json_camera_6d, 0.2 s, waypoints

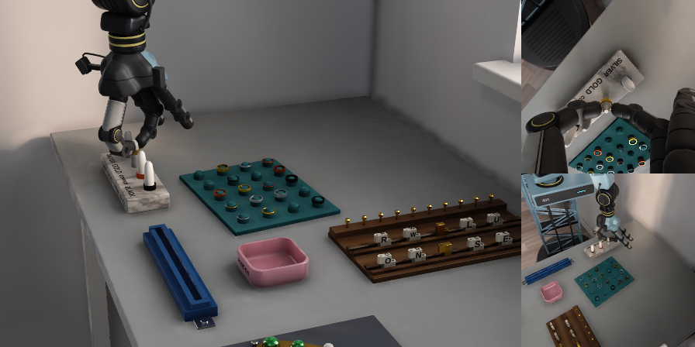R -214 -44 1490, 1 91 42, 45 -38 80, 14, tips 0 -22 158, 30 117 163, 0 15 160, -30 120 161. Base. Camera 1390, 0 -92 -40
{"arm": {"position": [-0.214, -0.044, 1.490], "rotation": [-0.892, -0.180, 0.415, 0.453, -0.385, 0.805], "gripper": 0.014, "thumb": [0.000, -0.022, 0.158], "index": [0.030, 0.117, 0.163], "middle": [0.000, 0.015, 0.160], "ring": [-0.030, 0.120, 0.161]}, "base": [0.000, 0.000, 0.000]}

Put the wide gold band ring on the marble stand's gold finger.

{"arm": {"position": [-0.213, -0.026, 1.498], "rotation": [-0.894, -0.179, 0.411, 0.448, -0.388, 0.806], "gripper": 0.011, "thumb": [0.000, -0.022, 0.158], "index": [0.030, 0.121, 0.160], "middle": [0.000, 0.013, 0.160], "ring": [-0.030, 0.120, 0.161]}, "base": [0.000, 0.000, 0.000]}
